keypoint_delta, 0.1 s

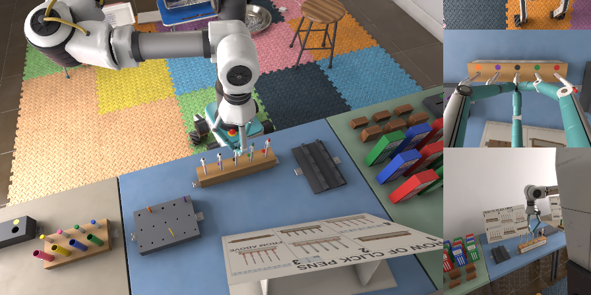R 15 647 411, 0 100 -2, 97 0 -22, 5, tips 0 -10 199, 7 4 200, -7 4 199. Camera 1556, -4 84 54, 100 4 0

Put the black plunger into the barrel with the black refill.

R500500500495500501504500499t500499500i502501500m498501500
